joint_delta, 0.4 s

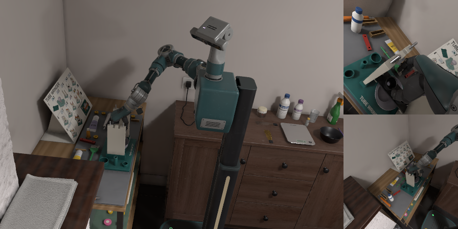R joints 83 57 -112 122 33 -51 68, 474 -127 164, 0 -3 -100, 94 35 -1, 50, tips 15 14 124, 24 79 125, 6 79 125, -10 40 65, -22 39 60. Torso joints 774. Base. Camera 231 1333 1194, -1 -85 -52, -99 -5 10

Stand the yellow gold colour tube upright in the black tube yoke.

R539515515524559478468499t500499500i500500500m500500500r500500501l501500500
